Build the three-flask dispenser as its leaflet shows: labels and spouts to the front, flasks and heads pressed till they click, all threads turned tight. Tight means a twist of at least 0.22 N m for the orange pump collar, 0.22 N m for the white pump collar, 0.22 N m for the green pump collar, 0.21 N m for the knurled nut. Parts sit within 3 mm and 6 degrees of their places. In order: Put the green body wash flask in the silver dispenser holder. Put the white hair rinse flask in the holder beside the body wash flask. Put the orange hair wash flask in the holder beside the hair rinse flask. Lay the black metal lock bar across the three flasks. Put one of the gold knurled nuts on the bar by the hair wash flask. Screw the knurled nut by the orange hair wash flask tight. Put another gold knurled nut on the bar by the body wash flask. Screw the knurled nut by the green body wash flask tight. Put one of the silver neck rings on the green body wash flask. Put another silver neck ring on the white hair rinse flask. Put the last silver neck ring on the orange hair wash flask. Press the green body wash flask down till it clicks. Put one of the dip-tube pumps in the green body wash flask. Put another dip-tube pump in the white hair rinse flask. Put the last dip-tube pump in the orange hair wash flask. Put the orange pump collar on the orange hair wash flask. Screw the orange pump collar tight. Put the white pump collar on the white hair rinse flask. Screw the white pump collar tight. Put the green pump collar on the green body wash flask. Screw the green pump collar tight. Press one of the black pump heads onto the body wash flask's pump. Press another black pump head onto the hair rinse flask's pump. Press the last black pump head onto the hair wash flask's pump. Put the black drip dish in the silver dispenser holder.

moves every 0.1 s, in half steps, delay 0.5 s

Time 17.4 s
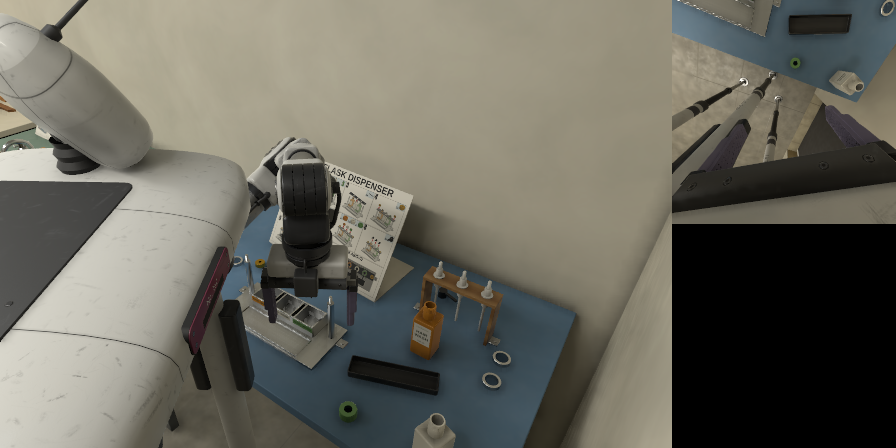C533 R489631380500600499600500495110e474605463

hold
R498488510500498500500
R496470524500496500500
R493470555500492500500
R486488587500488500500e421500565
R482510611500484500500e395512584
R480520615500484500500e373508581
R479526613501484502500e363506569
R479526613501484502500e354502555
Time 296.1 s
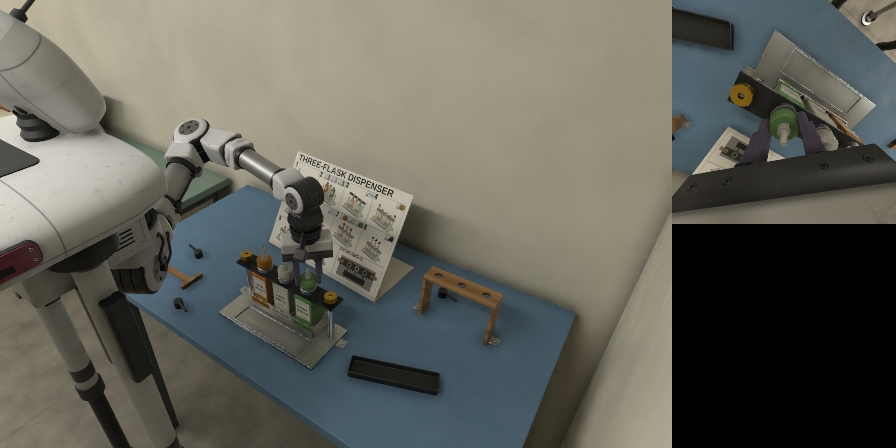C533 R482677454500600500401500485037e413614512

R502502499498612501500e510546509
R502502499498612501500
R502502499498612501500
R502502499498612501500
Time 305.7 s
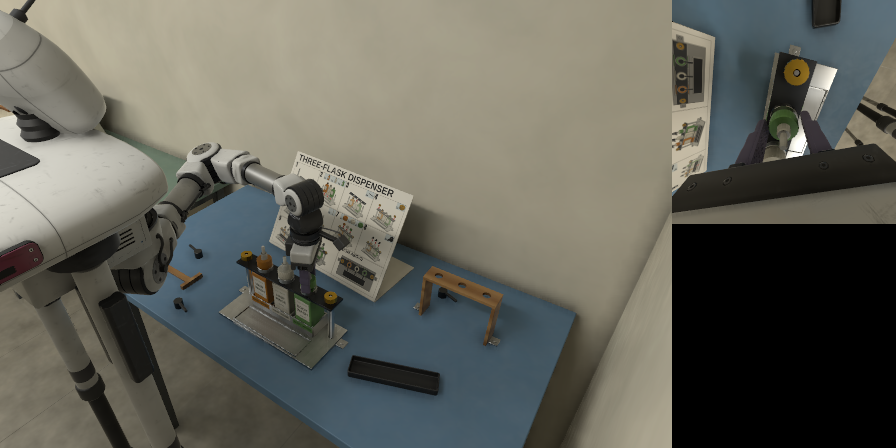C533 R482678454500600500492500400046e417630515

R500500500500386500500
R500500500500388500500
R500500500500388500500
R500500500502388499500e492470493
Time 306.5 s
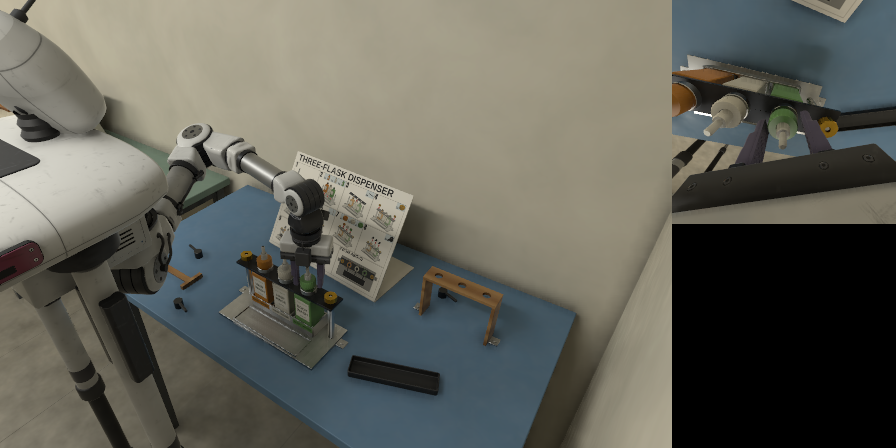C533 R482678454500600500600500492046e414617513

R500500500502386499500e499504503
R500500500502386499500e500500500
R500500500502388499500e501502502
R500500500500388500500
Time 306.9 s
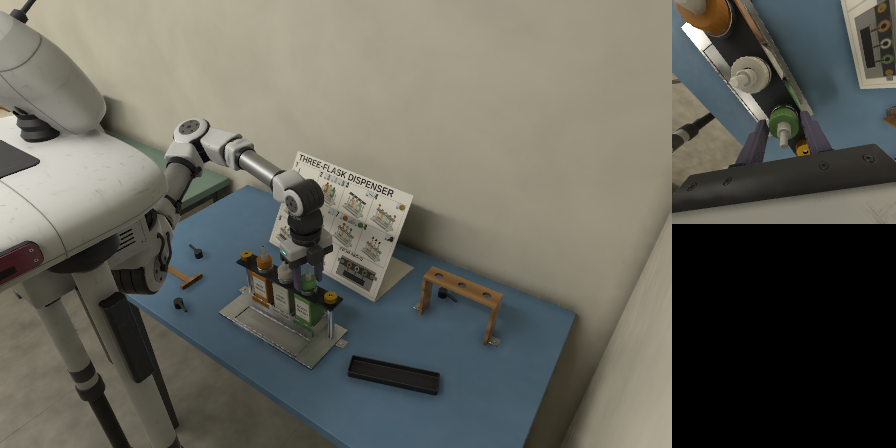C533 R482678454500600500575500566046e414613512

R500500500500388500500e501508502
R500500500502386499500e500502500
R500500500502388499500e501508502
R500500500502390499495e500498500
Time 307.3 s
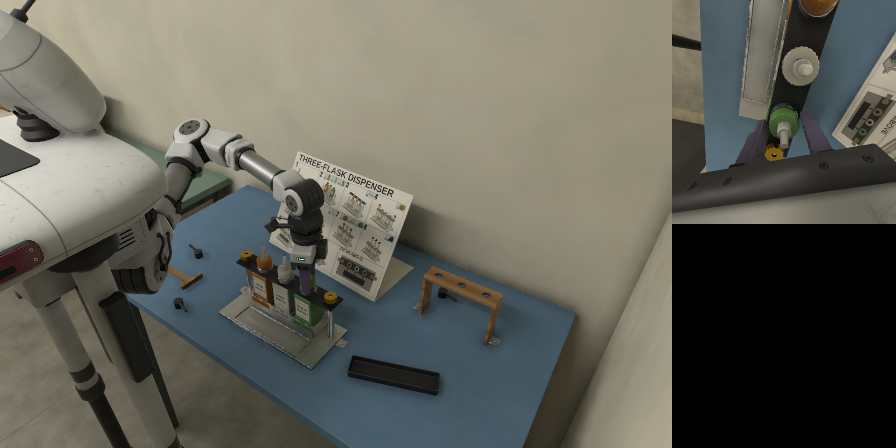C533 R482678454500600500515500599046e414613512

R500500500500400500500
R500500500500416500500e499494498
R500500500500450500500
hold
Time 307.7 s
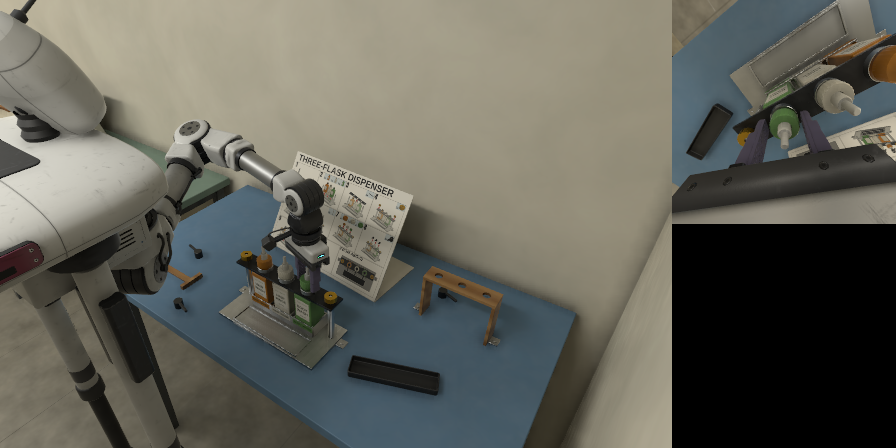C533 R482678454500600500433500574046e414614512

R500500500500496500495
R500500500
R500500500500500500495
hold
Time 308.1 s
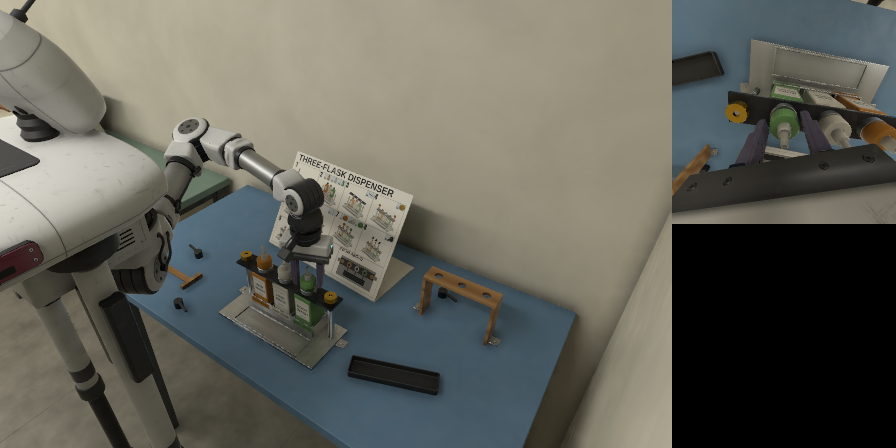C533 R482678454500600500402500518043e413613512

hold
R500500500500510500500
R500500500500522500500
R500500500500548500500e505524506
R500500500500572500500
R502500499500594500500
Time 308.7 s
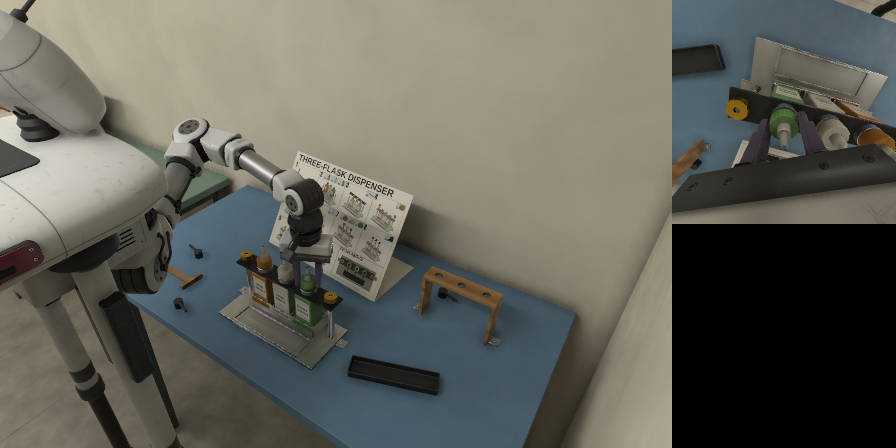C533 R482678454500600499401500514038e413613512

R502500499500606500500
R502500499500610500500
R500500500498612501500e509544509
R500500500497612499500
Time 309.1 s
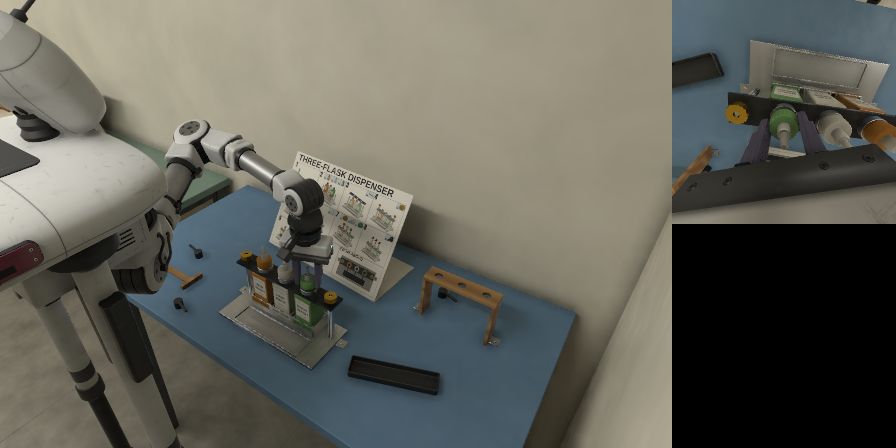C533 R482678454500600500405500530037e414615513

R500500500497614499500
R502500499500614500500
R501500497500614500500
R502500499498612501500
